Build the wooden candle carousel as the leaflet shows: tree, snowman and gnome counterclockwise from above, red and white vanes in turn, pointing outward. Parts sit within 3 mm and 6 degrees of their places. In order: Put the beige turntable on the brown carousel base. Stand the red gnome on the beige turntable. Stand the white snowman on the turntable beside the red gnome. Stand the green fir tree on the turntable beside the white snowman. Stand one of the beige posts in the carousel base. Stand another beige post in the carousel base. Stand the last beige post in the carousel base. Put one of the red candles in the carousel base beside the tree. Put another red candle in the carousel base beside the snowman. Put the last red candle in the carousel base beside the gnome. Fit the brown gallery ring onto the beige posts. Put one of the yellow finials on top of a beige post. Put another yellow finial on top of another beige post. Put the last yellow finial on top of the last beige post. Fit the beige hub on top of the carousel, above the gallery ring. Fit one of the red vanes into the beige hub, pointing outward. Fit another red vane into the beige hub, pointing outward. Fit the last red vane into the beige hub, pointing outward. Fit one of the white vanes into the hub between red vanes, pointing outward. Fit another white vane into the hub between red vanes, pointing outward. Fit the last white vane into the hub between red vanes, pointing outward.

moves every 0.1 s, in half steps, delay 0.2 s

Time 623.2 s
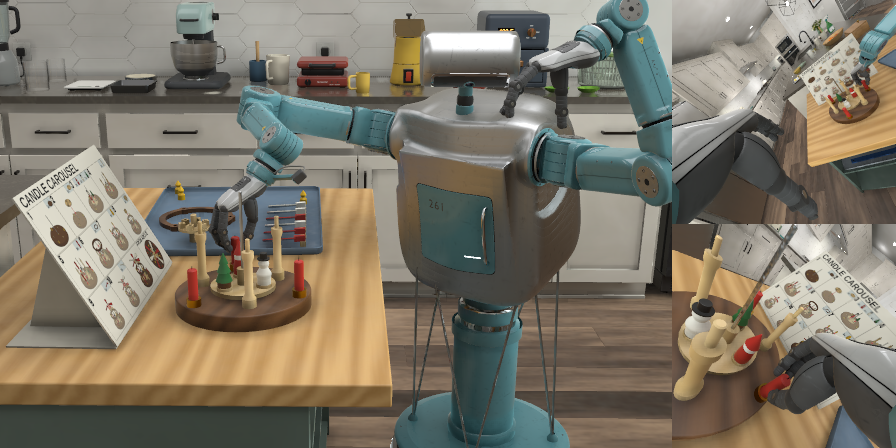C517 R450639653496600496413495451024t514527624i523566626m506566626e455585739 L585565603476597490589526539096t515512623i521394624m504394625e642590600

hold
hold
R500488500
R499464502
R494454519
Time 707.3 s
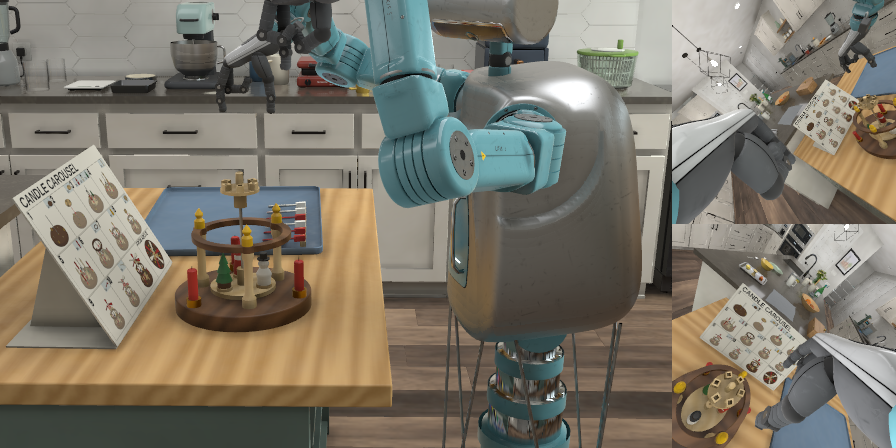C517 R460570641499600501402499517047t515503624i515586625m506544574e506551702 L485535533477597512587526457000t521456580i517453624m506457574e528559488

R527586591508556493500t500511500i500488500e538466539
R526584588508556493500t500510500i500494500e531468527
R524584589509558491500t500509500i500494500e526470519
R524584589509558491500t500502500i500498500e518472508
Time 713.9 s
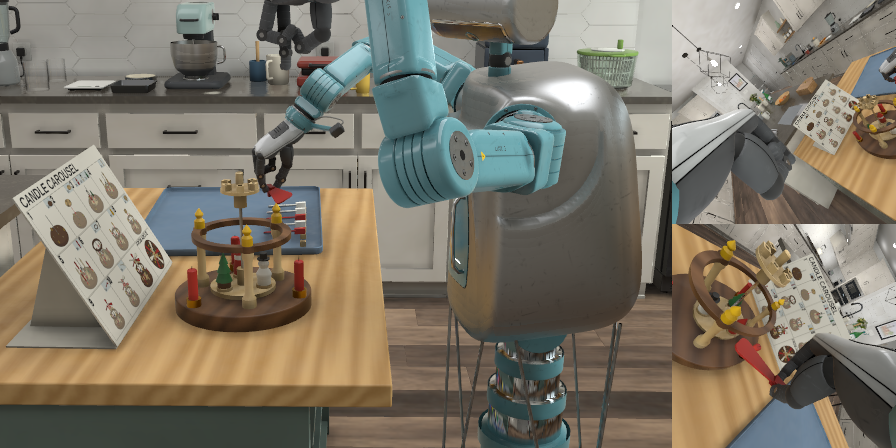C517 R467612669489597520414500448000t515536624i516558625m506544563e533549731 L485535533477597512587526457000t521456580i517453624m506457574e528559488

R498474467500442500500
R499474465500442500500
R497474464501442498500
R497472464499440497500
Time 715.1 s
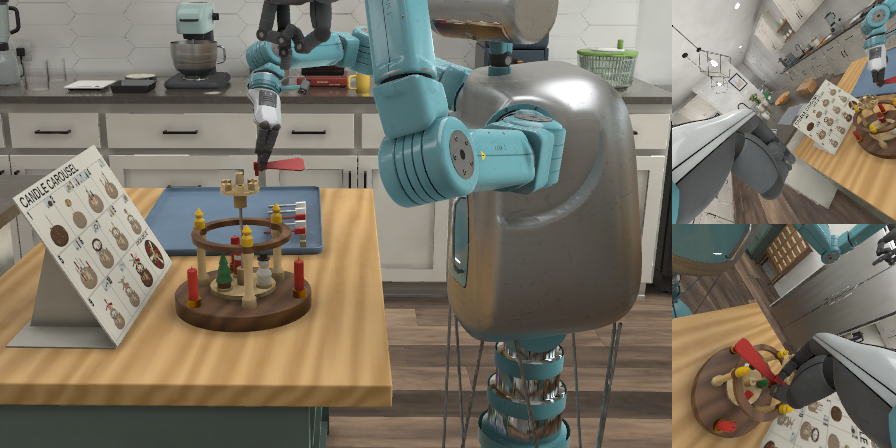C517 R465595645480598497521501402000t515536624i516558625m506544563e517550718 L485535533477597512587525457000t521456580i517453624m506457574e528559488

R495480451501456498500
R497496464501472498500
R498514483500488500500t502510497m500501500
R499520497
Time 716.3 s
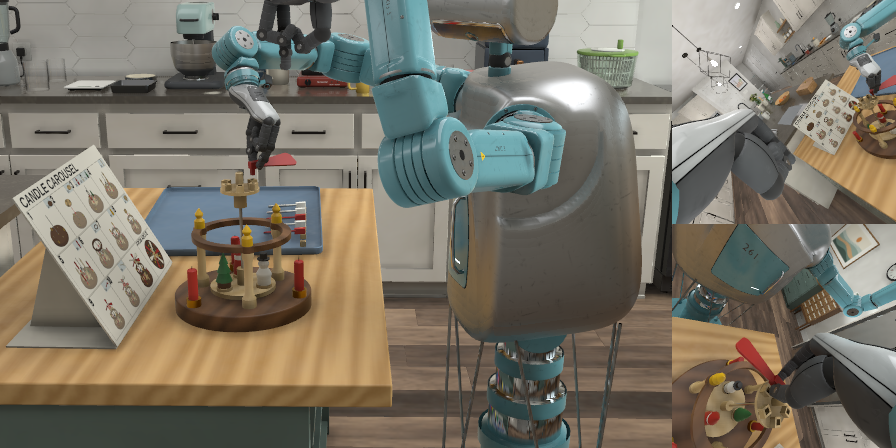C517 R464592632484598486563500422000t516536624i516558625m506545563e506553701 L485535533477597512587526457000t521456580i517453624m506457574e528559488

R502512501
R500512500
R500512500
R500510500
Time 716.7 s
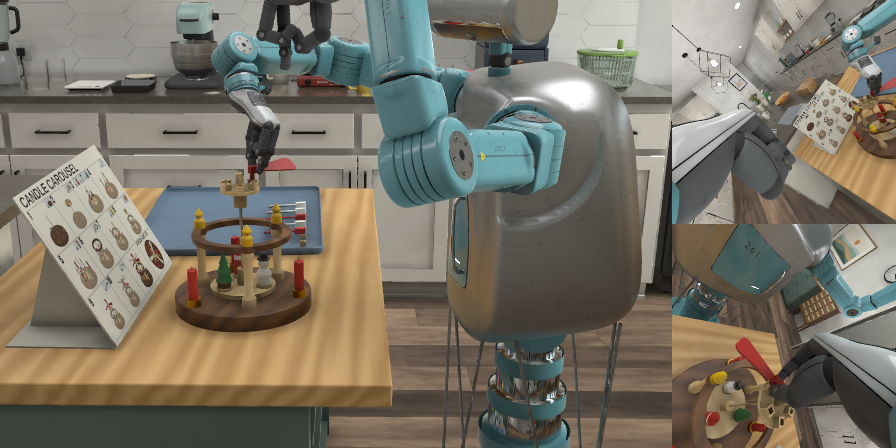C517 R464594632484598485563499422000t516536624i516558625m506545563e506554702 L485535533477597512587525457000t521456580i517453624m506457574e528559488

R500510500
R500508500
hold
R500502500
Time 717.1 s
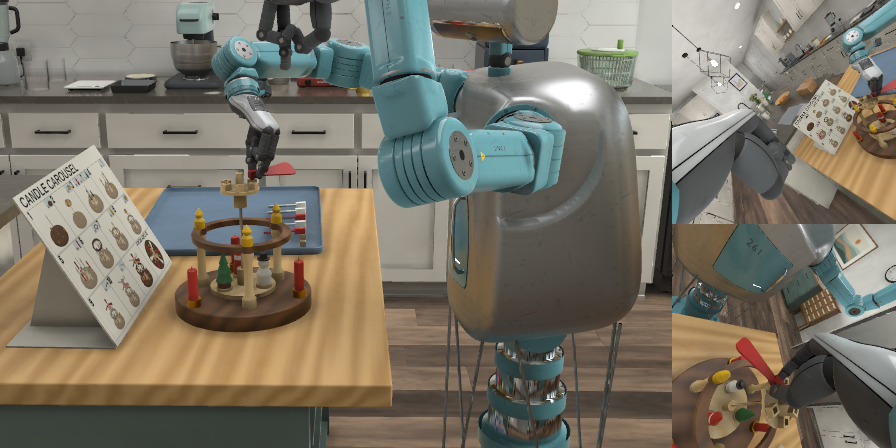C517 R464597632484598486563499422000t516536624i516558625m506545563e506555702 L485535533477597512587526457000t521456580i517453624m506457574e528559488

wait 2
Rt501505499i501495499
Rt499500500i500499500
Rt500499500i500501500
Rt500498500i500501500
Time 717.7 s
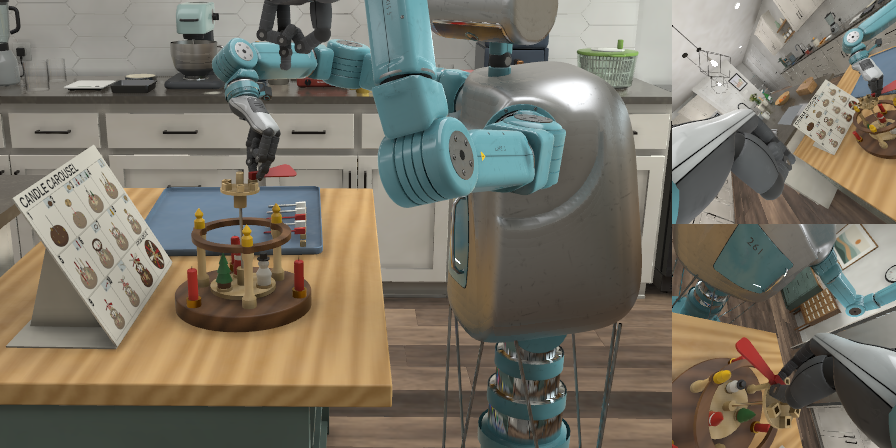C517 R464597632484598485563499422001t516536624i516559626m506545563e506555702 L485535533477597512587526457000t521456580i517453624m506457574e528559488

Rt500498500i499502500
Rt500497500i499503500
Rt500497500i499504500
Rm500500503
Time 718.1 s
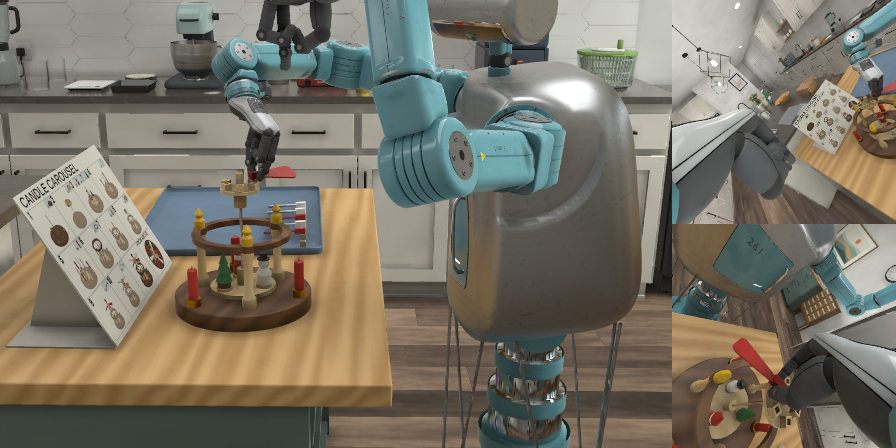C517 R464597632484598486563499422005t516533624i515561626m506545563e506555702 L485535533477597512587525457000t521456580i517453624m506457574e528559488

Rt500498500m500499507
Rm500499504
Rm500498505
Rm500499504
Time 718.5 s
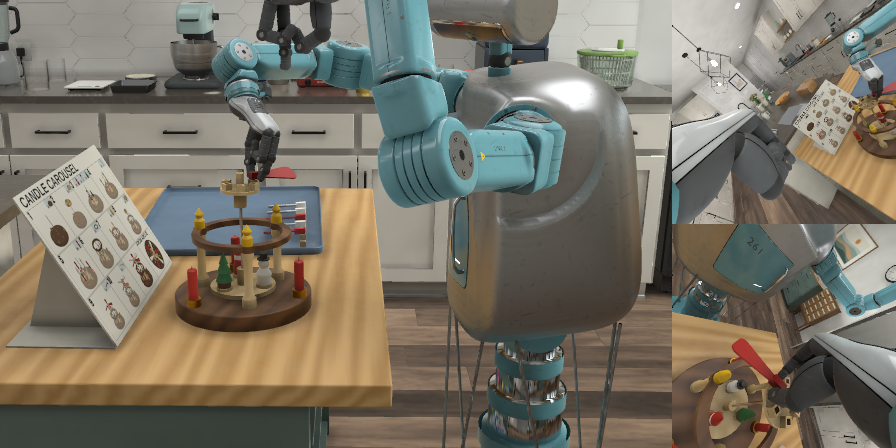C517 R464597632484598485563499422009t515530624i515565626m506544568e506555702 L485535533477597512587526457000t521456580i517453624m506457574e528559488

R500486500m500499504
R500464500e503478495
R500444509500504500500m500500502e509468500
R500438530500514500500m500501502e519468520
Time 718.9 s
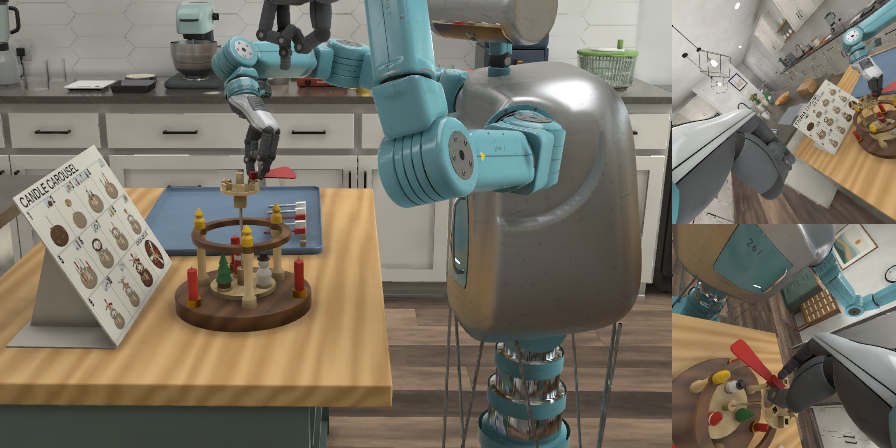C517 R464595632484598485563499422008t515530624i515565626m506542572e506555702 L485535533477597512587525457000t521456580i517453624m506457574e528559488

R499458555500530500500e534480549
R499494575500548500500e551492577
R500520582500558500500
R499530580499560502500
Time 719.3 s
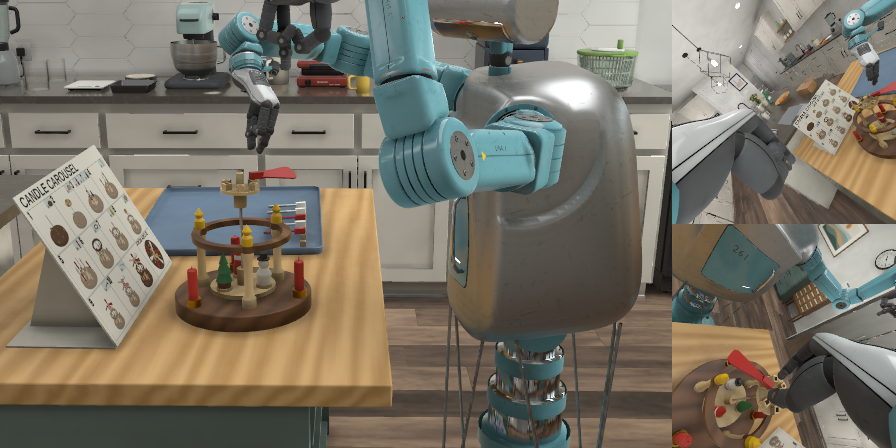C517 R463585642481598489545499411009t515530624i515565626m506543574e513549711 L485535533477597512587526457000t521456580i517453624m506457574e528559488

R498532572499560502500
R499530568500560500500
R501530564500560500500e559504549
R500530562500560500500e557500541
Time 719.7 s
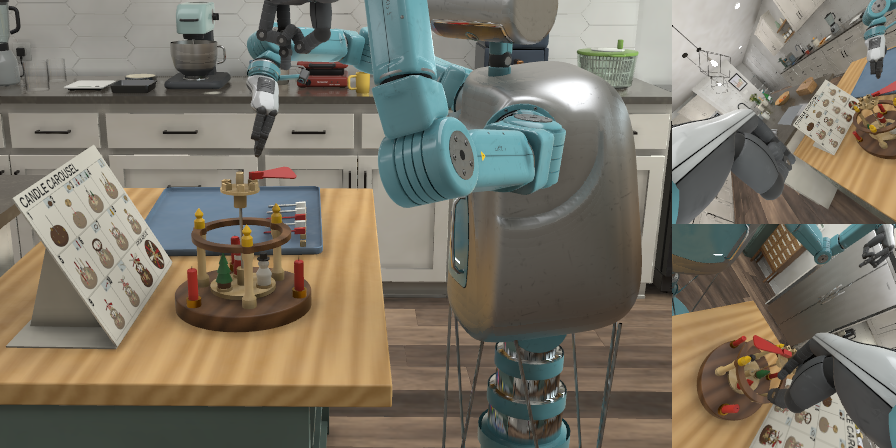C517 R463592659477597499501499400009t515530624i515565626m506543574e526551727 L485535533477597512587526457000t521456580i517453624m506457574e528559488

R502528558500558500500e552500534
R503528557500558500500
R503526557502560501500
R503526557502562501500
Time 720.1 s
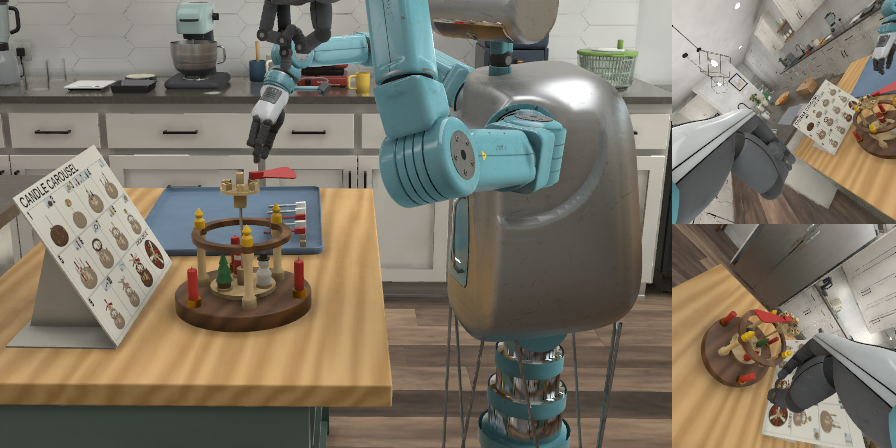C517 R463598670478597507464499407009t515530624i515565626m506543574e534551733 L485535533477597512587526457000t521456580i517453624m506457574e528559488

R504526555500560500500
R505526553500560500500
R505526553500562500500
R505526553500562500500
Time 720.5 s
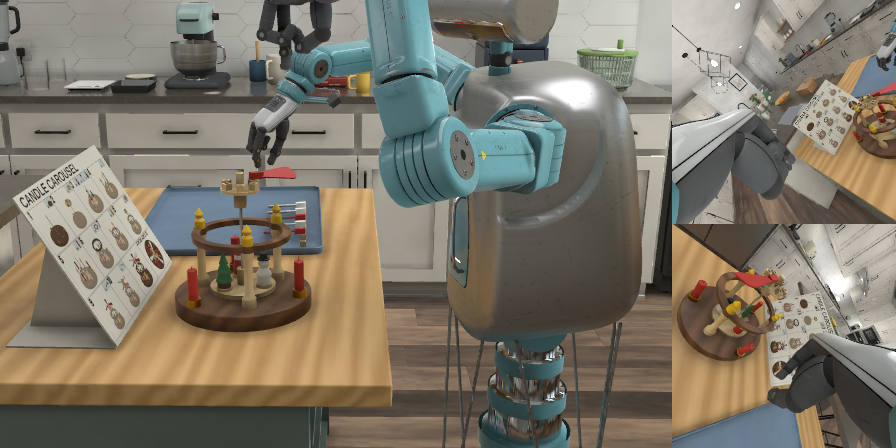C517 R464604684484597517423499436009t515530624i515565626m506543574e544554739 L485535533477597512587526457000t521456580i517453624m506457574e528559488

R506526554501560498500e508500502
R506526554503560499500
R506526554502560501500
R507526552502560501500
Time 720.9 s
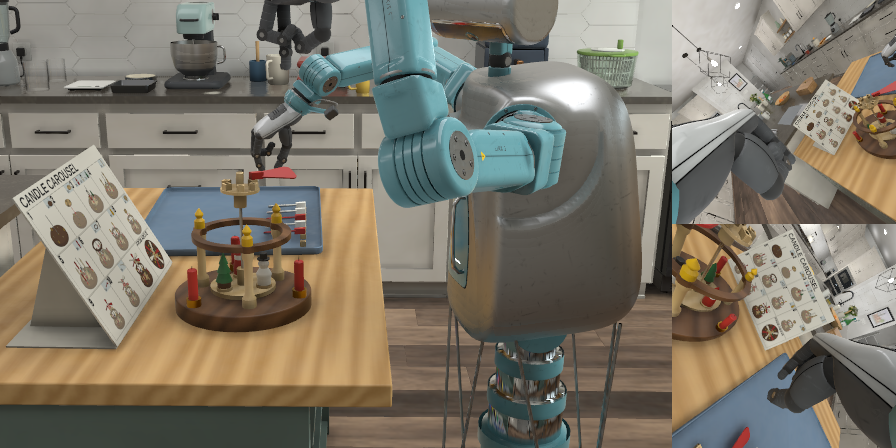C517 R465610696494597523403500476009t515530624i515565626m506543574e546555740 L485535533477597512587525457000t521456580i517453624m506457574e528560488

R509526553501560498500
R508526555501562498500
R509528558501562498500
R511528559503560499500
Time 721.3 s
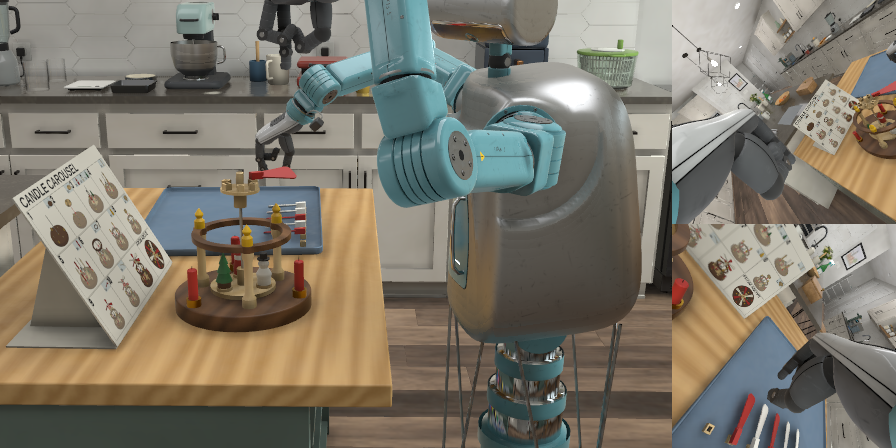C517 R467615708505597523402500520009t515530624i515565626m506543574e544557739 L485535533477597512587526457000t521456580i517453624m506457574e528559488

R512528557503560499500
R511528559500560500500
R511530561500560500500
R514530565501560498500
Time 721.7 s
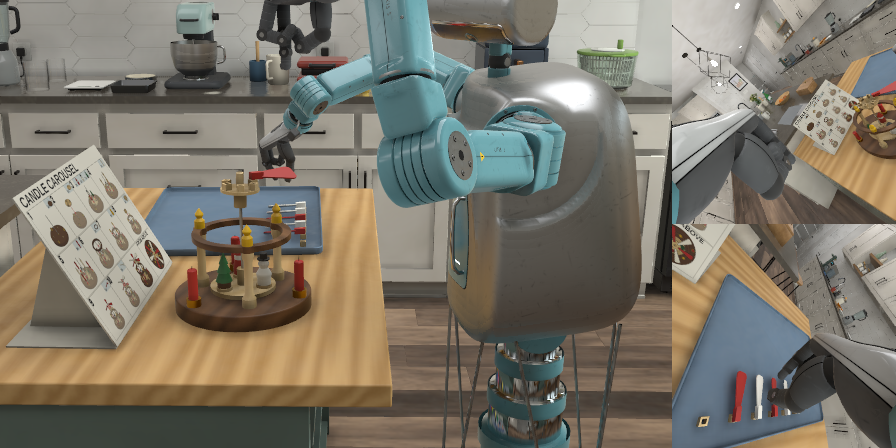C517 R470621720515597519421500561009t515530624i515565626m506543574e541558738 L485535533477597512587526457000t521456580i517453624m506457574e528559488

R515532568501560498500
R515534568501560498500
R516536573503558499500
R516538578503558499500
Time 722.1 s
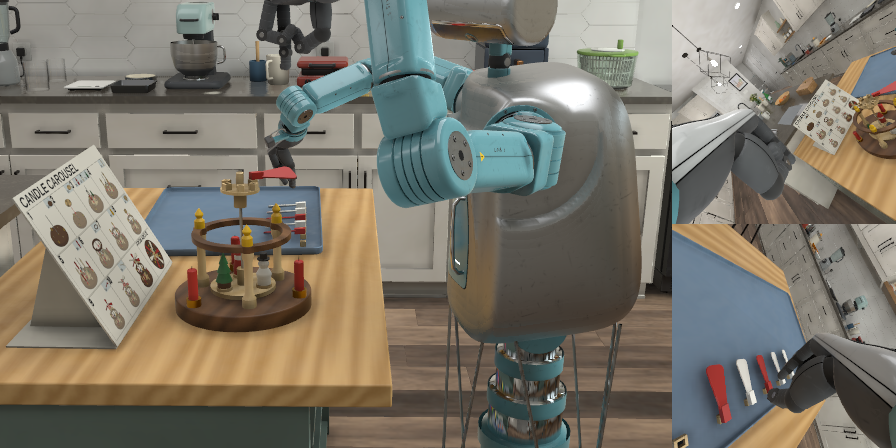C517 R473628734523597510455501589009t515530624i515565626m506543574e537561737 L485535533477597512587526457000t521456580i517453624m506457574e528559488

R515542572501550498500e483510490
R513542558500540500500
R510538540502524501500
R505536519502510501500
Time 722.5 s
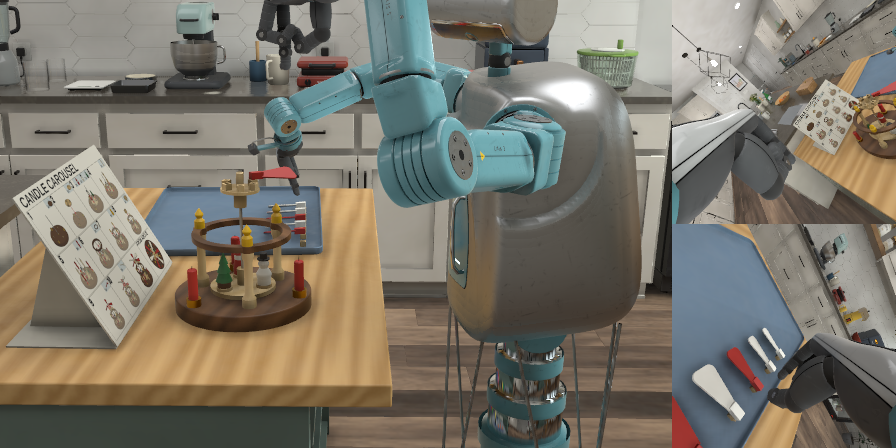C517 R476637749526597501491501600009t515530624i515565626m506543574e534564735 L485535533477597512587526457000t521456580i517453624m506457574e528559488

R500526504500502500500
hold
hold
hold
